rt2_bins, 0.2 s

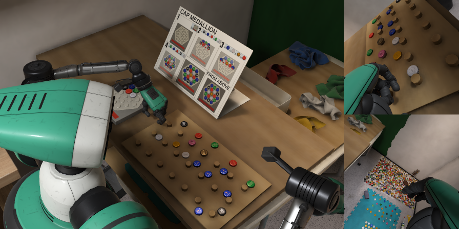R 409 -422 1225, 0 0 -100, 100 0 0, 96, tips 15 -12 123, 21 106 124, 4 106 125, -13 107 122, -28 104 102. L 454 277 896, 0 2 -100, -22 98 2, 24, tips 16 -20 106, 17 -74 108, 6 -43 74, -10 -40 66, -21 -39 60. Base. Camera -70 -586 1914, 41 58 -70, 82 -57 0

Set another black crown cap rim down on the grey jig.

0 128 128 128 128 128 128 0 128 128 128 128 128 128 128 128 128 128 128 128 128 128 128 126 93 128 129 128 124 192 128 128 128 128 128 128 128 128 128 128 128 128 128 128 128 128 128 128
